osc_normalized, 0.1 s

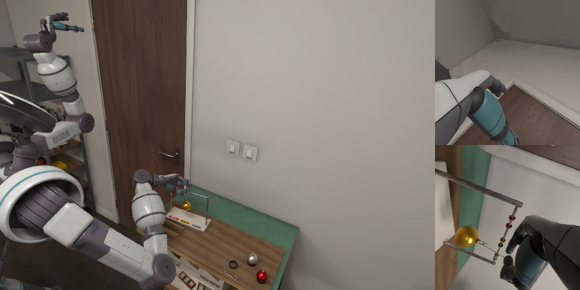R 665 -302 231, 23 -94 -24, 97 23 2, 0, tips 24 42 133, 27 69 136, 9 55 82. L 591 453 986, 99 -5 12, 0 -92 -40, 119, tips 21 14 152, 30 -130 154, 6 -130 154. Base. Camera -165 -983 1016, 76 48 -43, 56 -82 7

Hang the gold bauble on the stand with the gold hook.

[0.028, 0.016, -0.023, 0.000, 0.000, 0.000, 1.00, 0.000, 0.000, 0.000, 0.000, 0.000, 0.000, 0.000, 0.000, 0.000, 0.000, 0.000, 0.000, 0.000, 0.000, 0.000, -1.00, 0.000, 0.000, 0.000, 0.000, 0.000, 0.000, 0.000, 0.000, 0.000, 0.000, 0.000, 0.000]
